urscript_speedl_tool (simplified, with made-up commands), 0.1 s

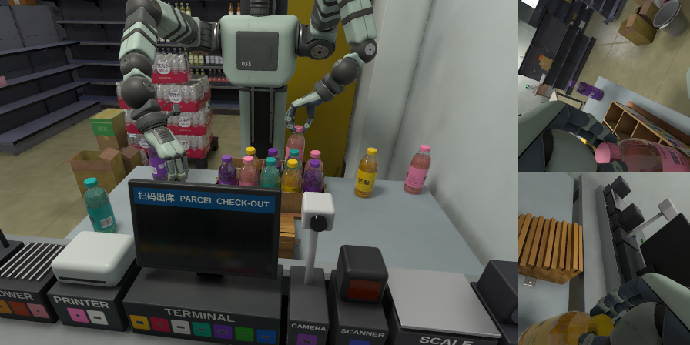R -184 339 573, 0 100 -2, 70 -1 -71, 19, tips 13 22 104, 18 51 105, 3 56 106, -11 48 102. L 122 317 833, -13 98 -13, 95 8 -29, 19, tips 11 -23 104, 17 -53 106, 3 -56 106, -10 -48 103. Base. Camera 468, 0 49 87, 100 0 0

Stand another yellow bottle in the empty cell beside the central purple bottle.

right: speedl(in_tool([0.047, 0.005, -0.201, -0.10, -0.08, -0.21]), a=5)
right: rq_move(242)
right: set_thumb([0.009, -0.001, -0.010])
right: set_index([0.000, 0.000, 0.000])
right: set_middle([-0.004, -0.012, -0.008])
right: set_ring([0.000, 0.000, 0.000])
left: speedl(in_tool([-0.023, -0.036, 0.058, -0.27, 0.48, 0.02]), a=5)
left: rq_move(242)
left: set_thumb([0.000, 0.000, 0.000])
left: set_index([0.000, 0.000, 0.000])
left: set_middle([0.000, 0.000, 0.000])
left: set_ring([0.000, 0.000, 0.000])
set_base([0.000, 0.000, 0.00])
